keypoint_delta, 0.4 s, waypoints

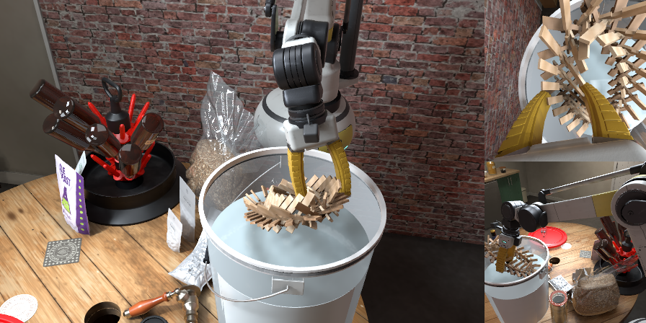R 152 595 686, 23 94 -23, -96 19 -18, 59. Camera 969, 0 59 81, 100 1 0

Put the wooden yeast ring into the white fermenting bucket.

R500566500490503499508499502
